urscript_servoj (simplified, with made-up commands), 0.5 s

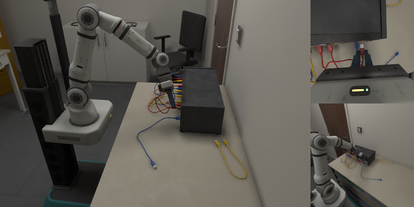R joints -6 11 118 -36 39 28, 554 -27 123, 32 -33 -89, 1 -93 35, 12. Torso joints 370. Base. Camera 629 -1067 745, -13 85 -51, 99 15 -1
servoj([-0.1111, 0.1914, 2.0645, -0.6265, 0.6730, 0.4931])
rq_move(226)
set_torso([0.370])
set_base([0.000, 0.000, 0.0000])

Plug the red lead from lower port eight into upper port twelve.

servoj([0.0369, 0.1886, 2.0161, -0.0814, 0.6462, -0.0220])
rq_move(254)
